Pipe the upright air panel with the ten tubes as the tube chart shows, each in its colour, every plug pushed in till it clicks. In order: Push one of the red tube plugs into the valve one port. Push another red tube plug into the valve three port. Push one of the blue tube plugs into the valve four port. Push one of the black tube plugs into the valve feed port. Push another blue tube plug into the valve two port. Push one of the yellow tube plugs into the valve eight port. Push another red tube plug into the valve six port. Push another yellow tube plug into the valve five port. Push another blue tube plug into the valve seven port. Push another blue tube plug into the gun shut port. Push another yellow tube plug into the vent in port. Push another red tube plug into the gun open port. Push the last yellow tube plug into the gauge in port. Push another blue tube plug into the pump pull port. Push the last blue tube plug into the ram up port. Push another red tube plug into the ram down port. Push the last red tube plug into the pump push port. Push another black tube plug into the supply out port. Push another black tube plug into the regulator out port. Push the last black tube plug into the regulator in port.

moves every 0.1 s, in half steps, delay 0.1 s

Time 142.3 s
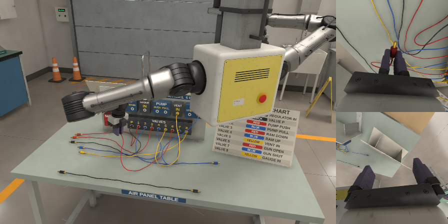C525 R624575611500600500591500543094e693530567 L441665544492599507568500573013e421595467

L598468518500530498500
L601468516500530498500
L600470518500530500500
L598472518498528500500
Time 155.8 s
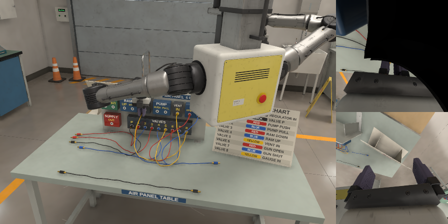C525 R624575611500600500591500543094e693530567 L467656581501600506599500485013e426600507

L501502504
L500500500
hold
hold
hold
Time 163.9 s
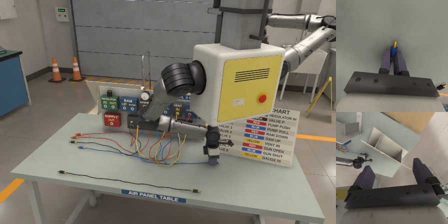C525 R624575611500600500591500543094e693530567 L565702533510599500501500400013e480639535

L498462502500488500500
L494434507500480500500
L488416508500472500500
L477404509500468500500
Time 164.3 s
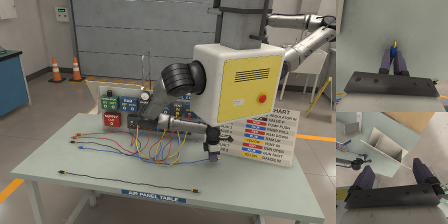C525 R624575611500600500591500543094e693530567 L564695533510599501510500401013e479637536

L470400514500464500500
L461400518500462502500e467472509
L454404522500462502500
L444412530500464500500
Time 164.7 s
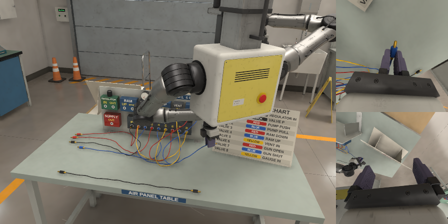C525 R624575611500600500591500543094e693530567 L558673536510599504536500407013e472633537

L435420535500462500500
L425430541500462500500
L418440545500462502500
L413452550500462502500
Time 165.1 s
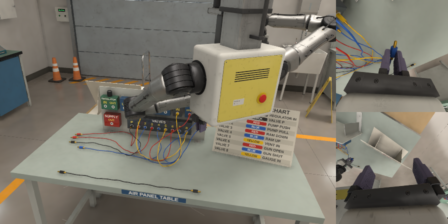C525 R624575611500600500591500543094e693530567 L542654545508599506563500422013e456623535

L411462552500464500500
L406474553500464500500
L404484552500462500500
L406498553500460500500
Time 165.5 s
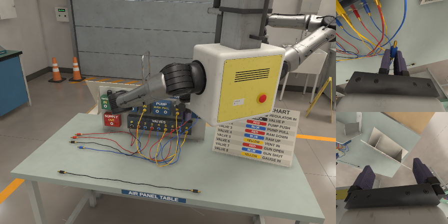C525 R624575611500600500591500543094e693530567 L525647555506600508580500440013e445616528

L409512551500462500500
L416528553502464502500
L428536556502466502500
L451536555502472500500
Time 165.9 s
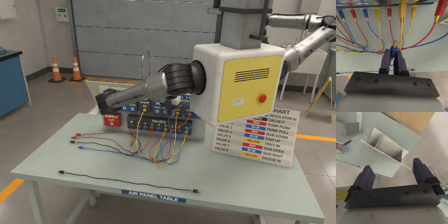C525 R624575611500600500591500543094e693530567 L505649566504600509594500465013e436612517

L472530551500478500500e504502509
L491520541500486500500
L499512531502492500500
L503506515
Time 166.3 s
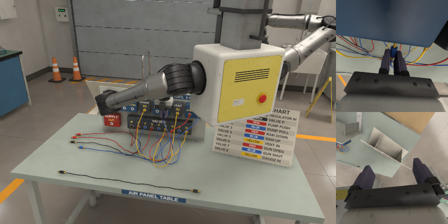C525 R624575611500600500591500543094e693530567 L498656577502600509598500481013e436612518

L501502504
hold
hold
hold
L499500504
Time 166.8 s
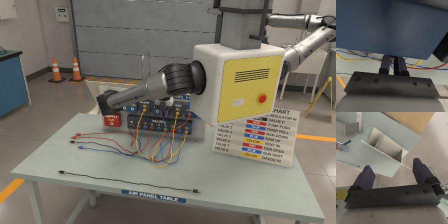C525 R624575611500600500591500543094e693530567 L498657579502599510599500483013e437613519

L500500510498500500500
L501498513
L502498511
L502498511
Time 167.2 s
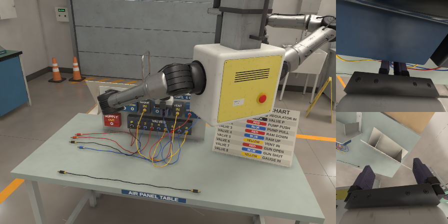C525 R624575611500600500591500543094e693530567 L498656581502600509599500483013e438613520

L501496513
L503496515502500500500
L502496517
L502494517504498499500
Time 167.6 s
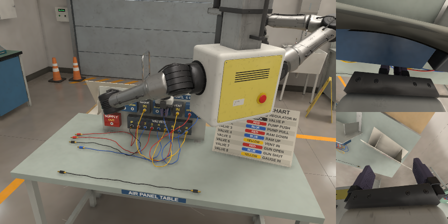C525 R624575611500600500590500543094e693530567 L499656582501600508598500483013e439612522

L503494521
L503494523506500499500
L505496526508500500500
L503494523
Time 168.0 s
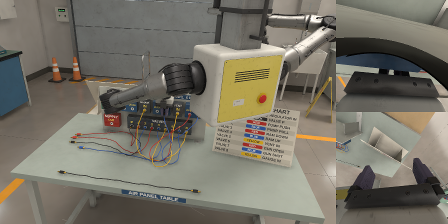C525 R624575611500600500590500543094e693530567 L499656584501600509599500483013e439613523

L503494525
L503494523507500497500
hold
hold
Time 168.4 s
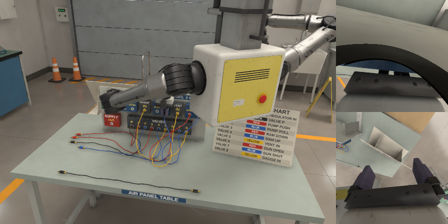C525 R624575611500600500590500543094e693530567 L499657584502600510599500483013e440613523

L501496515504500501500
L500496508502500500513
L500496508502500500500
L500496508502500500500
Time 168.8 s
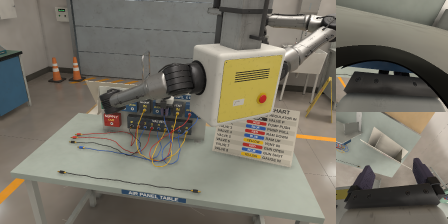C525 R624575611500600500591500542094e693530567 L499656584502600509599500483013e440613523

hold
hold
hold
L498500498500498500500
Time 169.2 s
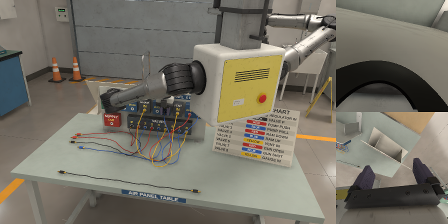C525 R624575611500600500591500542094e693530567 L499656585501599510599500483026e440612524

L497494485500494500500
L494484472500488500500
L483462467500480500500
L473442475500470500500
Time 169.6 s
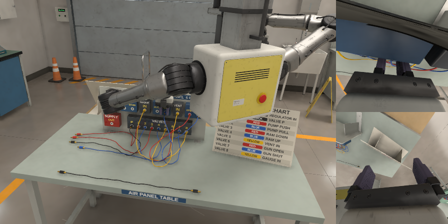C525 R624575611500600500591500543094e693530567 L498653581501599510599500489026e438612522

L457434492500464500500
L440444503500462500500
L420470501500462500500
L404500491500464500500
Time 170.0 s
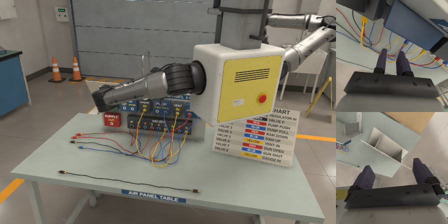C525 R624575611500600500591500543094e693530567 L487641580498599511599500516026e433607517

L400522482500464500500
L400532480500462500500e474488433
L400540482500462500500e479488438
L402540482500464500500
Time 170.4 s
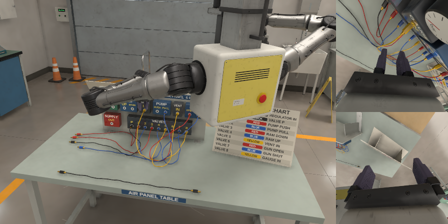C525 R624575611500600500591500543094e693530567 L465646576496599509590500543026e427604503

L404544481500464502500
L404544481500464502500
L405546483500464500500
L403548482502464500500
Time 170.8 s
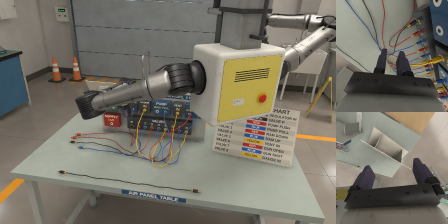C525 R624575611500600500591500543094e693530567 L444655572493599507575500566026e424603492

L405548483502466500500
L406548481500468500500
L405548483500468502500
L405548483500468502500e501504496
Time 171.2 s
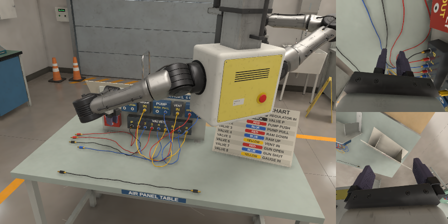C525 R624575611500600500591500543094e693530567 L423666568492600505556500583026e424604486

L407550483500468500500e503508503
L407548483502468500500e504510509
L409548484502470502500
L415546485500472502500
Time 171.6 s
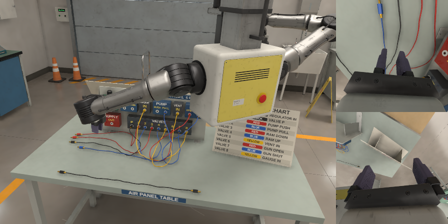C525 R624575611500600500591500543094e693530567 L403677564490599503534500594026e424606486

L425542487500476500500
L439534490500480500500
L453526491500484502500
L466518496502488502500
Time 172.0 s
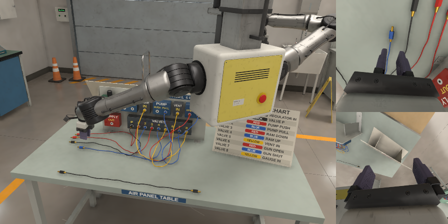C525 R624575611500600500591500543094e693530567 L387685561490599501517501599026e427610492

L484510500
hold
L502500500500500500500
L502500500
L502502500
L504512501
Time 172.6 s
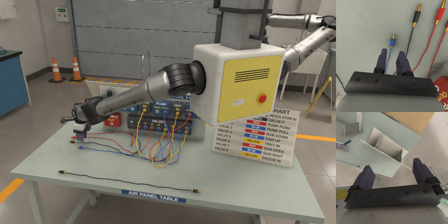C525 R624575611500600500591500543094e693530567 L384687561489599501513500599026e428611495

L504526501500502498500
L506542501
L504550499500502500500
L504548499
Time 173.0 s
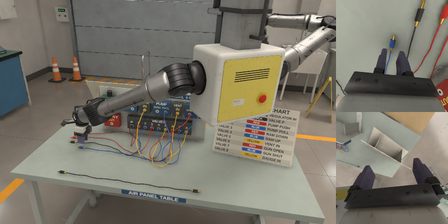C525 R624575611500600500591500543094e693530567 L384692561490600502514500599026e430614497

L502540498
L500530500
L500520500
L500512500
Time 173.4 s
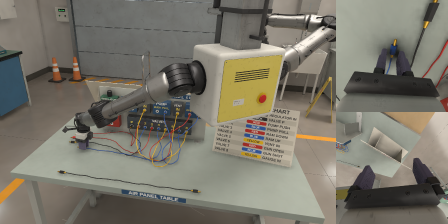C525 R624575611500600500591500543094e693530567 L385702561490599502515500599026e434619503

L500506500
L500504500500500500474
hold
hold
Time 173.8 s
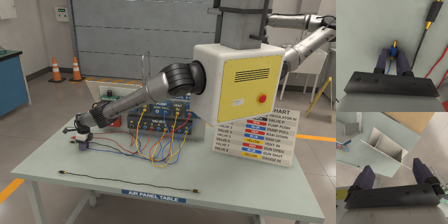C525 R624575611500600500591500543094e693530567 L385703561490600501515500599026e434619503

hold
hold
hold
hold
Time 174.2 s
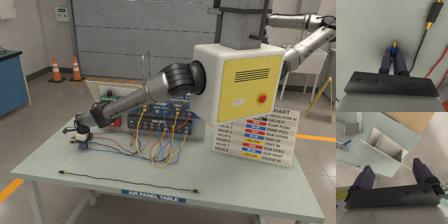C525 R624575611500600500591500543094e693530567 L385703561490600501515500599013e434619503

hold
L502488500500508500500
L506468501500516500500
L510450502500524500500
L517444508500532498500e473466465
